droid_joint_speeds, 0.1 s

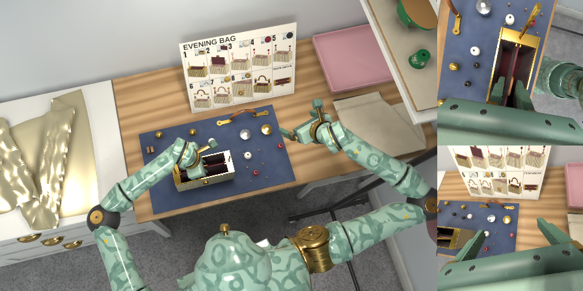R joints 48 103 -24 130 -112 70 12, 462 -398 247, 61 8 -79, 12 -99 0, 110. L joints 96 10 -81 89 -120 100 -52, 478 -64 132, -6 -27 -96, -98 17 1, 24. Torso joints 248. Base. Camera 148 23 1386, 29 -13 -95, -40 -92 0

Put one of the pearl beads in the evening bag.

[-0.01, -0.01, 0.00, -0.01, -0.01, 0.00, 0.00, 0.00, 0.21, 0.08, 0.20, 0.02, 0.11, 0.27, -0.04, 0.78, 0.002, 0.000, 0.000, 0.00]
